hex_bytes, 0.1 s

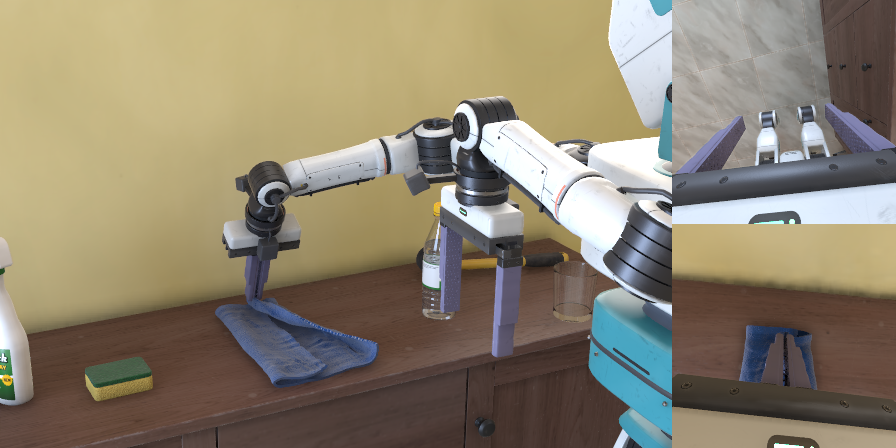R -150 786 1836, -15 92 37, 93 0 38, 3. L 176 578 1250, 0 100 0, -36 0 93, 128. Camera 835, 0 34 94, 100 0 0

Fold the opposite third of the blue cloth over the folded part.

8627A48517FE8127FBFFF800801800800800800000
